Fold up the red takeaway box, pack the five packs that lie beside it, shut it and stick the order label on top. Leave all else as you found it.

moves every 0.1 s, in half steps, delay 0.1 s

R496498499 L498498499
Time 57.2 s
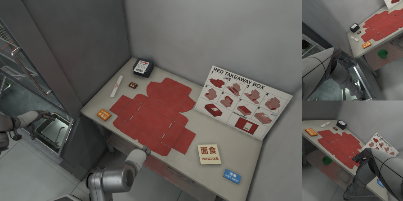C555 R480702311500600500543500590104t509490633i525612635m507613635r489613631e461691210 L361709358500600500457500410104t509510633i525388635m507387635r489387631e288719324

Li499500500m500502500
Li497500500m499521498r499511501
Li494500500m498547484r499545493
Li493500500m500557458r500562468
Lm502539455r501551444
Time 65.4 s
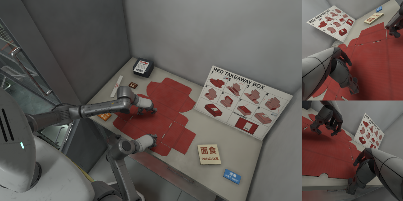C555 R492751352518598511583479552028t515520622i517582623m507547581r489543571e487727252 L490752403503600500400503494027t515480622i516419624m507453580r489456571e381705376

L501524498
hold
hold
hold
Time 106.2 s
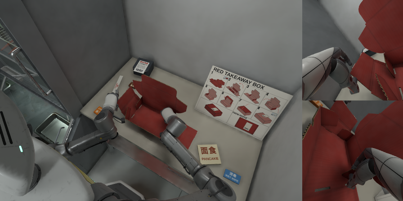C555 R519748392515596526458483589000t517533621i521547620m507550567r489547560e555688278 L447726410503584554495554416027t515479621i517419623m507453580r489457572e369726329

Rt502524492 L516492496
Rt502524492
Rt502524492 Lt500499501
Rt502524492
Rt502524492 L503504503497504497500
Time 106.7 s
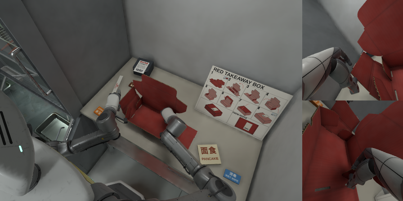C555 R519748392515596526458483589000t517533621i521547620m507550567r489547560e555688278 L449724409503584554496554416027t515479622i517419623m507453580r489457572e370725331

Rt502524492 L507510504489512493500
Rt502524492 L509514506484520490500
Rt502524492 L509514506483522487500t500499500
Rt502524492 L507514506481522487500
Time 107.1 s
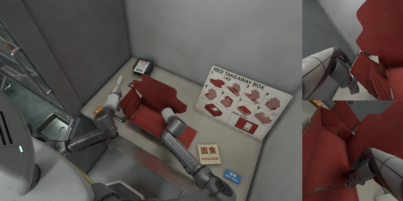C555 R519748392515596526458483589000t517533621i521547620m507550567r489547560e555688278 L451726410513588546490547413028t515480622i517419623m507453580r489457572e365725333

Rt502524492 L509514506481520487500
Rt502524492 L509516505483522487500
Rt502524492 L509514505483522487500
Rt502524492 L507510506486516490500t500498501
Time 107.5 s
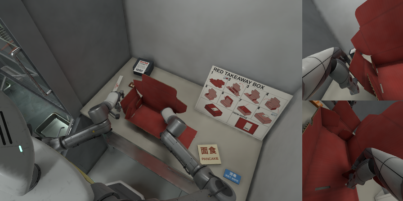C555 R519748392515596526458483589000t517533621i521547620m507550567r489547560e555688278 L453730410527591531479537409028t515481622i517419623m507453580r489457572e358722336

Rt502524492 L505504503493508494500
Rt502524492
Rt502524492 Lt500498500
Rt502524492
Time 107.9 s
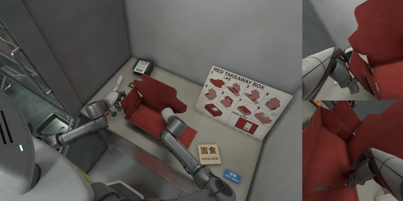C555 R519748392515596526458483589000t517533621i521547620m507550566r489547560e555688277 L454731410532592524475533409027t515480623i517419623m507453580r489457572e357722338

Rt502524492
Rt502524492 Lt500501500i500499502
R499526496t502524492 Lt499506505i501492508m499499512r500501505
Rt502524492 Lt496516511i503481512m498490534r500499526
Rt502524492 Lt495525510i506475509m499460549r499471553
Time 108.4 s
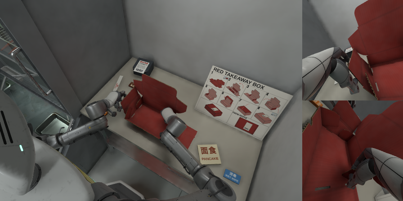C555 R519748392515596526458483589000t517533621i521547620m507550566r489547560e555688277 L454730410532591525475533409041t513487629i518407633m506452597r489459582e357722338

Rt502524492 Lt496522504i507483503m500444539r498441551
Rt502524492 Lm502455516r500442528
Rt502524492 Lt499506498i503497499m501475501r501465505
Rt502524492 Lm501487499r501483498
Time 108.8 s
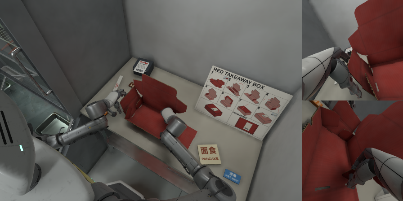C555 R519748392515596526458483589000t517533621i521547620m507550566r489547560e555688277 L454730410532591525475533409099t509508633i524391636m506395635r488396633e357722338

Rt502524492 Li502495498r501490498
Rt502524492
R501518498t502524492 L496504491505502497500r500498500e484498490
R502504501500500500500t502524492 L490510475513506491500i501495498e463500461
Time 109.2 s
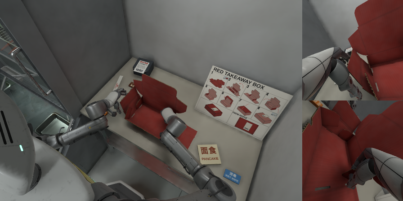C555 R519748392515596525458483589000t517533621i521547620m507550567r489547560e555688278 L453731410533591526475535409104t509510633i525389635m507387635r489387631e356722337

R504496501t502524491 L485514463518510486500
Rt502524491i504482485 L483516456519512484500
Rt502523490 L481516454519510482500
Rt502523490 L481516454521510483500i500495498
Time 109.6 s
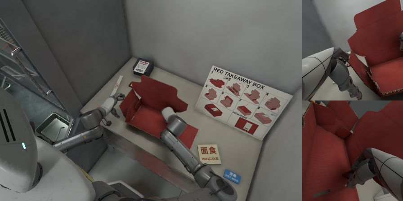C555 R520748392515596525458483589000t517533622i521547620m507549567r489547560e556687278 L451734402544583535474549417104t509510633i525389635m507387635r489387631e347722321

R497508497t502523490 L499514456513502489500
R495522495t502523490 L529510460501484498500e561520436
R497526495t502523490 L549506474493472504500e583524475
R498528493499502502500t502524491 L555500490488472507500e580520518
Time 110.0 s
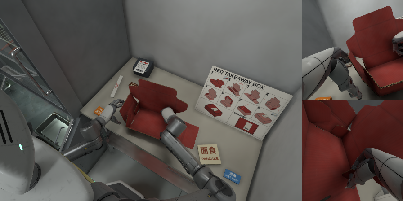C555 R520748392515595526458482589000t517533621i521547620m507549567r489547560e555688277 L455735394543580542483553417104t509510633i524387635m507387635r489387631e356725307

Rt502524491 L549496511483480508500e566514555
Rt502524492 L542492530479492507500e550508582
Rt502524492 L539492541481500507500e535500601
Rt502524492 L536490545483506508500i502496498e529494601
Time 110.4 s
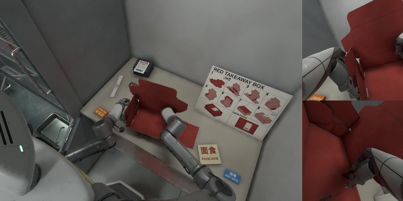C555 R520748392515595526458483589000t517533621i521547620m507550566r489547560e555688278 L464735399536587534488541410104t508513632i524388635m507387635r489387631e367726322

Rt502524491 L527492536488506507500t501496501e524492571
Rt502524492 Lt500497501e516496533
Rt502524492
Rt502524492 L502498501i501497498
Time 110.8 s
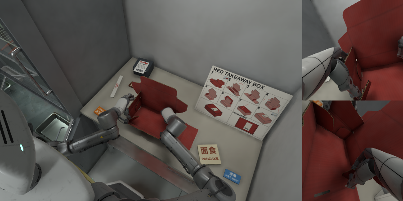C555 R520748392515595525458483589000t517533621i521547620m507550566r489547560e555688278 L467734403534589529485536408104t509509633i525387635m507387635r489387631e369726331

Rt502524491
Rt502524491 L493498494501508502500
Rt502524492 L478500482509520506500
Rt502524492 L466502472512528509500t500500499i502496498
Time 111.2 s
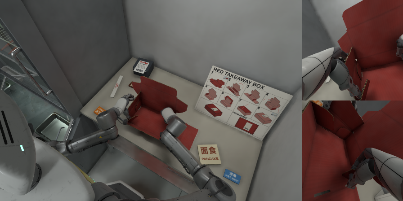C555 R520748392515596525458483589000t517533621i521547620m507550566r489547560e555688278 L465734401534589530478539411104t509508633i525387634m507387635r489387631e365725331

Rt502524492 L463504469514530508500t500501499
Rt502524492 L463506467515528504500
Rt502524492 L463508461517522498500t500502500e419478478
Rt502524492 L468510456517512492500i501496498e441490443
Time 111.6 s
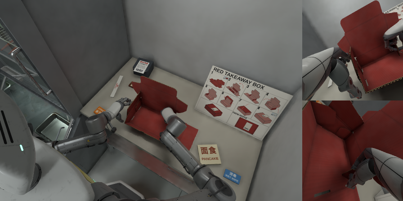C555 R520748392515596525458483589000t517533621i521547620m507550566r489547560e555688277 L457735394537586534460548422104t509509633i525386634m507387635r489387631e347721329

Rt502524492 L478512457512496485500e480506406
R498526493501500502500t502524492 L495512465507482483500
Rt502524491 L510506478502474486500
Rt502524491 L519502484499468489500e568518431
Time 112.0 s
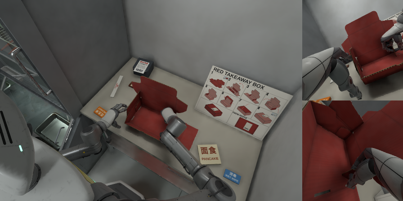C555 R520748392515595526458483589000t517533621i521547620m507550566r489547560e555688277 L455736387542580543473556422104t509510633i525386634m507387635r489387631e349723309

Rt502524491 L520502487496466491500i502495497e565514458
Rt502524492 L521498497491470494500e562514494
Rt502524492 L528492518484476498500e564516530
Rt502524492 L534488534479484503500e565512559
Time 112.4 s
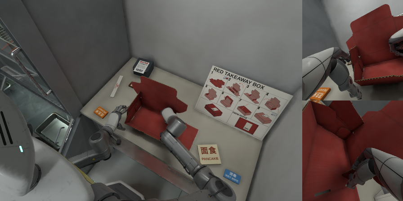C555 R520748392515595526458483589000t517533621i521547620m507550566r489547560e555688278 L460736387536581546494551414104t509510633i525385634m507387635r489387631e362726307

Rt502524491 L534488542476492504500i501496498e556506577
Rt502524491 L532490544478498504500e542502590
Rt502524492 L529490545483504508500e530496595
Rt502524492 L524492535488506507500e520492578
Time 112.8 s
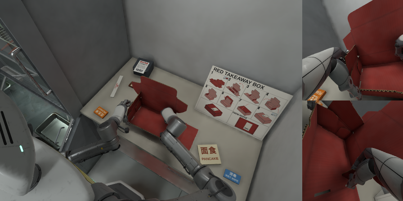C555 R520748392515595526458483589000t517533621i521547620m507550566r489547560e555688277 L466734396532588534495538408104t509511632i525385634m507387635r489387631e371727324

Rt502524492 L514494518i502497498e510494540
Rt502524492 Lt500498501e505498514
Rt502524491 L502498501500500500500t500497501
Rt502524491 Li503496498
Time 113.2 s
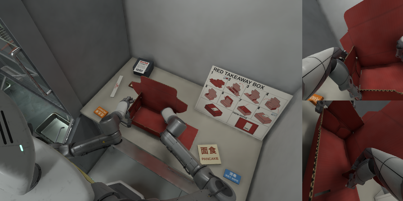C555 R520748392515595526458483589000t517533621i521547620m507550566r489547560e555688277 L467734398532589532493536407104t509512632i524386634m507387635r489387631e372726329

Rt502524491 L506500502498506506500
Rt502524492 L513502506498516516500t500497501
Rt502524492 L519504507495520526500
Rt502524491 L521508508490516530500t501496501
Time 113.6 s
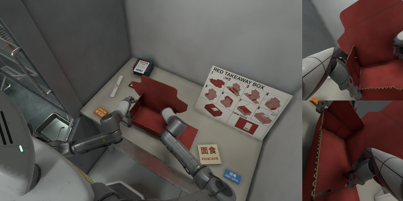C555 R520748392515595526458483589000t517533621i521547620m507550566r489547560e555688277 L469734398525593528482533407104t509511633i524385634m507387635r489387631e374725334

R499518498t502524491 L515508504491510527500
R502504501500500500500t502524491 L510506501494506515500t501496501i504498499
R501496502t502524491 L506508500495506511500
R501496502t502524491 L504510501493510519500i504499499
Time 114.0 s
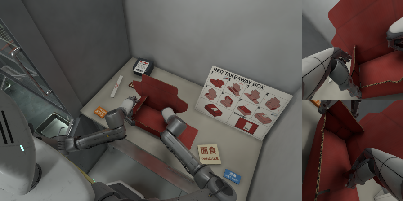C555 R520748392515596525458484589000t517533621i521547620m507549567r489547560e555687278 L471735399514596524474527407104t509508633i525383633m507387635r489387631e378724339

Rt502524491 L504510501493512525500t500499500i503500499
Rt502524491 L504510501493512525500e521486539
Rt502523490 L502510501494510521500t500500499i501500499
Rt502523490 L499506502495506511500t500502500
